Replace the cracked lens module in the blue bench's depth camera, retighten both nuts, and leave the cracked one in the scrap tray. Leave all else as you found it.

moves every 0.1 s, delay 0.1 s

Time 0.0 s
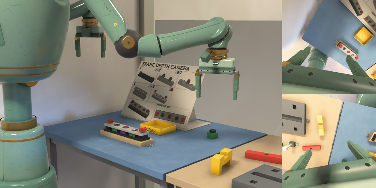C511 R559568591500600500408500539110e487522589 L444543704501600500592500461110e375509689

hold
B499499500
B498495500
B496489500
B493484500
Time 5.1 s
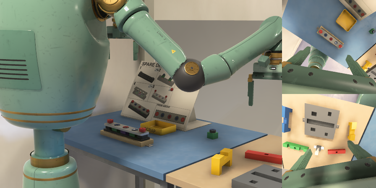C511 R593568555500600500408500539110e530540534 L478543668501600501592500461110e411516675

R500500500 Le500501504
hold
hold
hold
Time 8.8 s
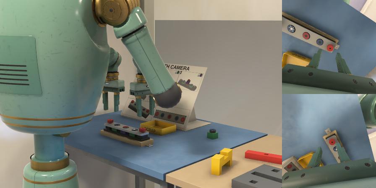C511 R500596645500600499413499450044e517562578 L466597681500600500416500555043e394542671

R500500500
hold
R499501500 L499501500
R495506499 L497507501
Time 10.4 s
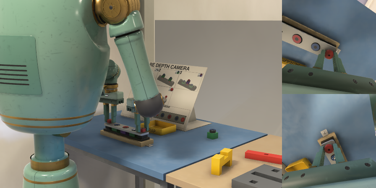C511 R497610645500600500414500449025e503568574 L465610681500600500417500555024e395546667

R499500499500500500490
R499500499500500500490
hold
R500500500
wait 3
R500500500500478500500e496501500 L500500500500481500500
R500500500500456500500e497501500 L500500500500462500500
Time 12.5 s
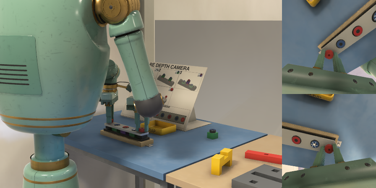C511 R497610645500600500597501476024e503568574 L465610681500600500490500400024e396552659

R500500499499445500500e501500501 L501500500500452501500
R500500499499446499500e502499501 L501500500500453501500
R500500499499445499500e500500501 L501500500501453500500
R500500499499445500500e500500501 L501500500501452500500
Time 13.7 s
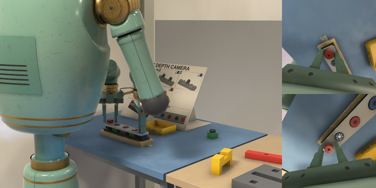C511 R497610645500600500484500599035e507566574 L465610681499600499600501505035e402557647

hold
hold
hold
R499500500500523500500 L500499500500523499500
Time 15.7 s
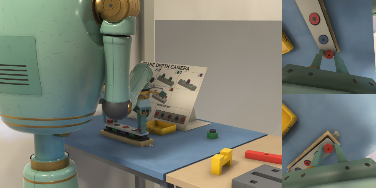C511 R497610645500600500516500401035e477570577 L465610681500600500400500495035e395548664

R500499500500557500500e500500501 L500499500500558499500
R500500500500558499500e501500500 L499500500500558499500
R500500500500558499500e501500500 L499500500500557500500
R500500499501558500500e499500499 L500500500499557500500
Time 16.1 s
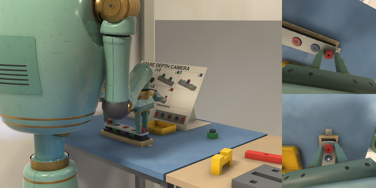C511 R497610645500600500447500415035e478570577 L465610681500600500422500563035e394546667

R500499499501554500500e502500499 L500499500499554500500
R499499500500535500500e503500499 L500499500500535499500
L500500499500514500500
R500500500500502500500 L500500499
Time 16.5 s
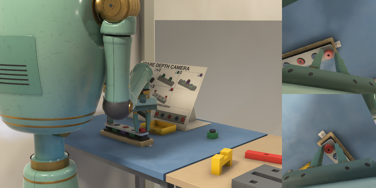C511 R497610645500600500404500472035e478570577 L465610682500600500483500599035e394544668

R500500499500500500465 L500499500500500500465
hold
hold
hold
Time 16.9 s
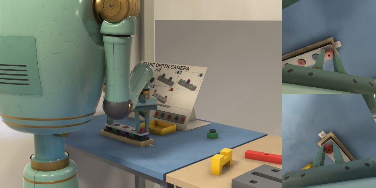C511 R497610645500600500404500473025e478570577 L465610681500600500484500599025e394544668

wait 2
R499499500500477500500e516501496 L500499500500476500500
R499499501500454500500 L500499500500453500500
R499499501500444500500e538499493 L500499500501443500500
R499499501500444500500 L500499500501442500500
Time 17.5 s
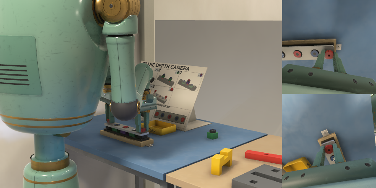C511 R497610645500600500423500436025e484571576 L465610681500600499445501583025e394545668

R499499501499443500500 L500499500501442501500
R499499500499443500500e536493499 L500500500500442501500
R498499500499444501500e530493500 L500499500501442501500
R498499500499444501500e515496501 L500500500501442501500
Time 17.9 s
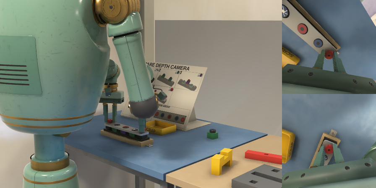C511 R497610645501600501494501400025e499569574 L465610681500600499401501515025e394547666

R498499500499443500500e503499501 L500500500501442501500
R498499499499443500500e501500501 L499500500500442500500
R498499499499444500500e503499501 L499500500500442500500
R499499499498444500500e501499501 L500500500500442501500
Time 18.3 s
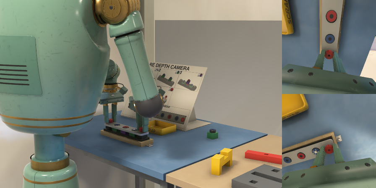C511 R497610645500600501568501427025e502568574 L465610681501600500423501437025e395549663

R499499499498444500500e501499502 L500500500500442501500
R499499498498444500500e501500501 L500500500500442501500
R499499498499444500500e500500500 L500500500500443501500
R500499498499444500500e501500500 L500500500500443501500
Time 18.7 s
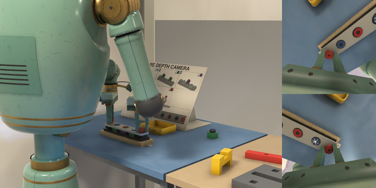C511 R497610645500600501600500499025e503568574 L465610681500600500495500400025e396552659

R500499498499444499500e503499501 L500500500501442500500
R500499498499444499500e502499501 L500500500501442500500
R500499499499444500500e502499501 L500500500501442501500
R501499499499444500500e501500501 L500500500501442501500
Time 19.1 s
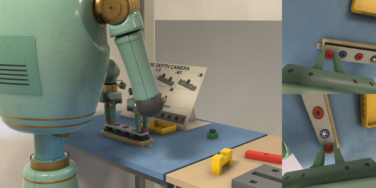C511 R496610645500600501569500572025e503568574 L465609681500600500570500429025e397554654

R501499499499443499500e500500501 L500499500501442501500
R501499499499447499510e501500501 L500500500501446501510
R500499500499466499500 L500500500500465501500
L500500500500486500500
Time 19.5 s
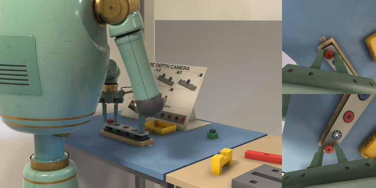C511 R497610645500600500500500600035e503567574 L465610681500600500600500500034e400556649

R500500500500498500500
hold
hold
hold
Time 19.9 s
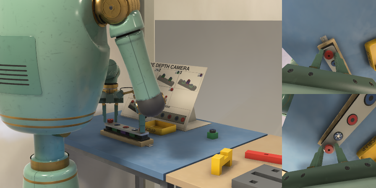C511 R497610645500600500495500600035e504567574 L465610682500600500600500505035e401557648

hold
R500499500500523500500 L499499499500523500500
R500499500500545500500 L499499499500546500500
R499500499500555500500 L499499500500556500500
R499500499501555499500 L500500501500557500500
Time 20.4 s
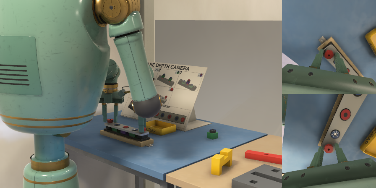C511 R497610645499600500526500597035e500569574 L465609681500600500596500474035e400556650

R499500499501555499500 L500500501499557500500
R499500499500555499500 L500500500499557499500
R499500499500555500500 L499499500499557499500
R499500500500555499500e473499506 L500499499500557499500
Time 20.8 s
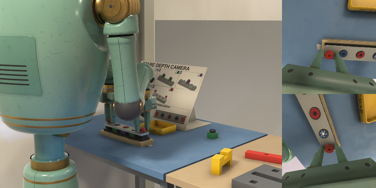C511 R497610645499600500587500549035e485571575 L465610682500600500547500411035e397554655

R500500500500555499500e488499503 L500499500500556500500
R501500500500555499500e497500500 L500500500500556500500
R500500500501556499500e499500500 L500500500499557500500
R499499500501556499500e500500499 L500500499499557500500
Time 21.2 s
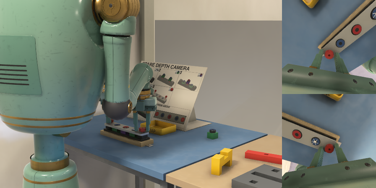C511 R497610645500600500598500482035e478570577 L465609681500600501477501403035e396551660

R499499499500555500500e502500499 L500499500499557499500
R500500499500555500500e502500500 L499499500500557499500
R500500500500555499500e500500500 L500499500500557499500
R500499500501556499500e499500500 L500500500500557500500
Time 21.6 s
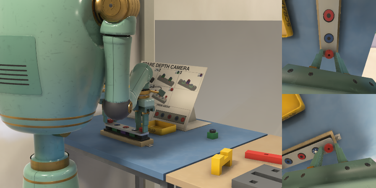C511 R497610645500600500547500412035e478570577 L465609681500600500408500460035e395549664

R500499500501556500500e501500500 L500500500500557500500
R500500500501555500500e501500500 L500499500499557500500
R500500500500555500500e502500500 L500499500499557500500
R500500500500555500500e501500500 L499499500499556499500
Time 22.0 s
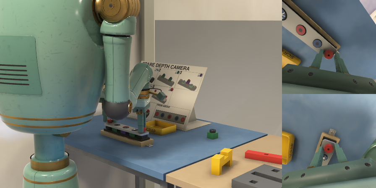C511 R497610645500600500469500405035e478570577 L465610681500600500408500540035e395546666

R500499500500556500500e500500500 L499500500500556499500
R499499499500552499500e498500500 L500500500500553499500
R500500499500533499500 L500499499500534500500
R500500500500513500500 L500499499500514500500
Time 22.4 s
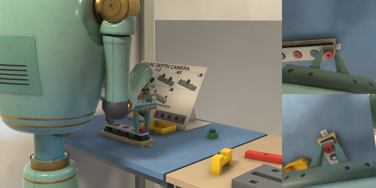C511 R497610645500600500411500454035e477570577 L465610681500600500464500593035e394544668

hold
R500499500500500500465 L500500500500500500465
hold
R499500499
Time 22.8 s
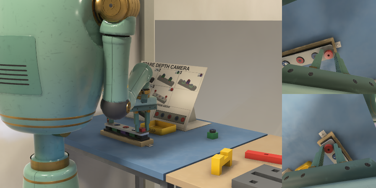C511 R497610645500600500406500465025e476570578 L465609681500600500476500597029e394544668

hold
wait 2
R499500499500478500500e518501494 L499500501500477500500
R500500500500455500500 L499500501500454500500
R500500500500444501500e538500492 L500500501500443500500
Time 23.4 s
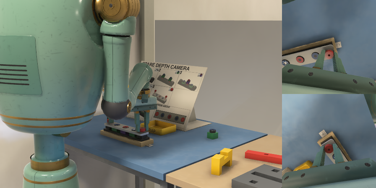C511 R497610645500600500407500463025e479570577 L465609681500600500474500597024e394544668

R500500500500444501500 L500500500501443501500
R500499500500444500500e537496495 L499499500501443501500
R500499500500444500500 L499499500501443501500
R500499500500444500500 L500499500501443501500
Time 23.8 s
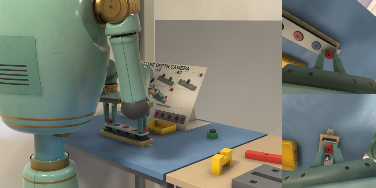C511 R497610645500600500469500405025e494570574 L465609681500600500408501539024e394546666

R500499499500444500500e520495499 L500499500500443501500
R500499499500445500500e507498500 L500499500500443501500
R500499500500445500500e501499500 L500499499501443501500
R500499500500445500500e502499500 L500500499501443501500
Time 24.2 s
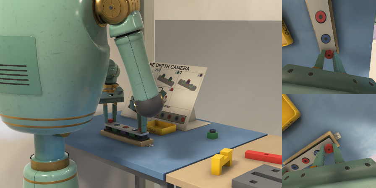C511 R497610645500600500538500408025e503568574 L465609681501600500405500469024e394549664

R500499500499444499500e501499500 L500500499500443500500
R499499499499444499500e502500501 L500499499500443500500
R499500499499445500500e501500501 L500499500500443500500
R500500500499445500500e502500501 L501499500500443501500
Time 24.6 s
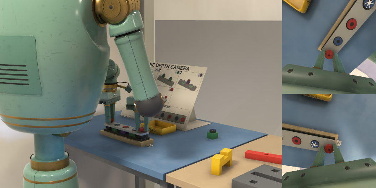C511 R497610645500600500596500473025e503567574 L465609681501600500468500405024e395551661

R500499500499444500500e499500501 L501499500500443500500
R500499500499444499500e500500501 L501499500501443500500
R500499500499445499500e502499500 L501499500501443500500
R500499500499445500500e502499500 L501499500501443500500
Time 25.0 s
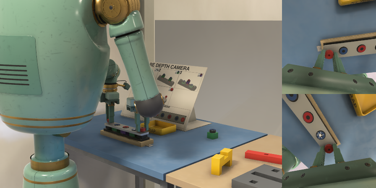C511 R497610645500600500587500550025e503568574 L465609681500600500547500412024e397553656

R500499500500444500500e500500500 L501499500501443500500
R499499499500444500500e500500500 L500499500501443500500
R499499499499448500510e503499500 L500499500501447500511
R500499500499467500500 L500499500500466501500
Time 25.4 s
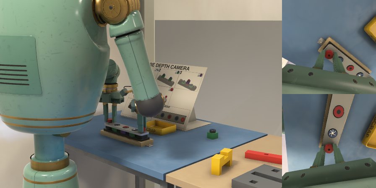C511 R497610645500600500534500594025e503567574 L465609681500600500594500465024e399556651

R500500500500487500500
L500500500
hold
hold
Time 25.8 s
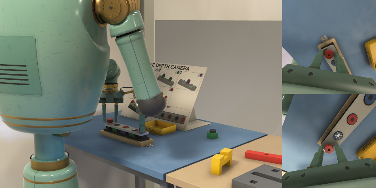C511 R497610645500600500495500600035e504567574 L465609681499600500600501504035e401556648

R500499500500523500500 L500500500500523499500
R500499499500545500500 L500500500500546499500
R499500499500556500500 L499500500500557500500
R499500499500556499500 L499499500500558500500
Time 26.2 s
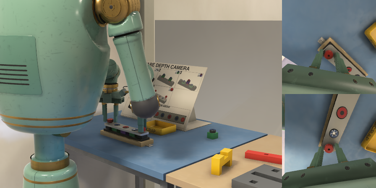C511 R497610645499600500535500594035e500568574 L465609681500600500593500463035e399556651

R499500499500556499500 L500499500499558500500
R499500499500556499500 L500500500499558500500
R499500499500556500500 L500500500499557499500
R500500500500556499500e473500506 L499499500499557499500
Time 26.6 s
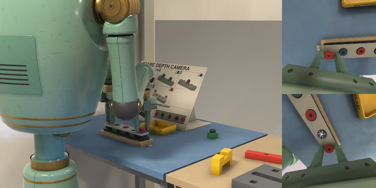C511 R497610645499600500592501539035e485570576 L465609681500600500535501406035e397553656

R500500500500556499500e487500503 L500499500500558499500
R500500499500556499500e497500500 L500500500500558500500
R500499499501556499500e500500499 L500500500500558500500
R500499500501556499500e500500499 L500499500499558500500
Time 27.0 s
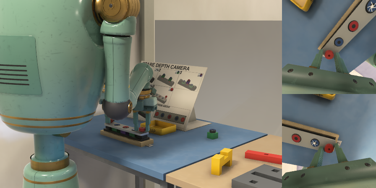C511 R497610645499600500591501460035e478570577 L465609681500600500455500411035e395551661

R499500500500556499500e500500500 L500499499499557500500
R499500500500557500500e500500501 L499499500500557499500
R500500500501557500500e500500500 L500500500500558499500
R500499500501556499500e501500500 L500500500499558500500
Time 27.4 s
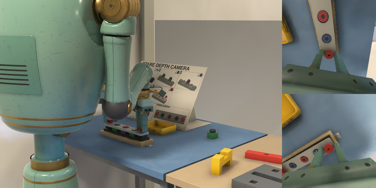C511 R497610645500600500543500410035e477570577 L465609681500600500407500463035e395548664

R500499500500556499500e503500500 L500499500499558500500
R500500500500556500500e502500500 L500499500499558499500
R500500499501557500500e499500500 L500499500500558499500
R500500499501557500500e498500500 L499500500500557499500
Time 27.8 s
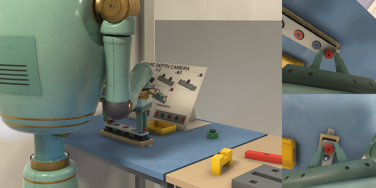C511 R497610645500600500464500407035e478570577 L465609681500600499411500545035e395546667

R500499500500556500500e501500500 L499500499500557500500
R500499500500552500500e503500501 L500499500499554500500
R500500500500534500500e502500500 L501499500499535500500
hold
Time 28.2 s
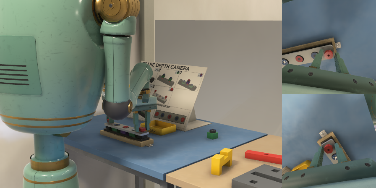C511 R497610645500600500408500460035e478570577 L465609681500600500471500596035e395544669

R500500500500502500500 L500500499500502499500
R500499500500500500465 L499500499500500499465
L499500500500500500500
hold
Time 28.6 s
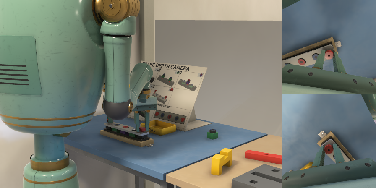C511 R497610645500600500404500472025e478570577 L465609681500600499483501598025e394544669

hold
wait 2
R499499500500478500500e515501495 L500499500501478500500
R499499500500456500500 L500499500501456500500
R499499500500446500500e537499493 L500499500500446501500
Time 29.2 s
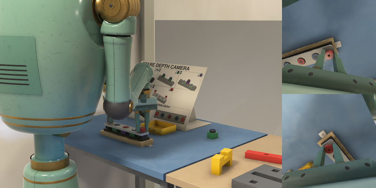C511 R497610645500600500408500462025e480570577 L465609681500600500472501596024e394544669

R499499500500446500500 L500499501500446501500
R499499500500446500500 L500499501501446501500
R499499500499446500500e535493498 L500499501501446500500
R499499500499446500500 L500499501501446500500
